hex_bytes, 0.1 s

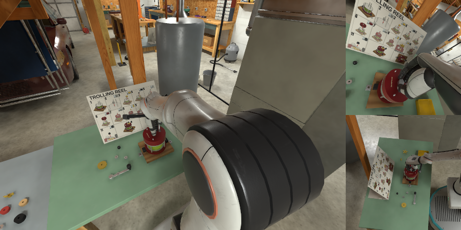R -102 570 563, 0 100 0, -11 0 99, 13, tips 22 48 176, 34 83 178, 8 83 177, -14 59 81, -31 59 74. Base. Camera 722, 0 63 77, 100 0 0

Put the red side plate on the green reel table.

80080077E800800800FFF800800800800800800800800800800800800800800800800800800
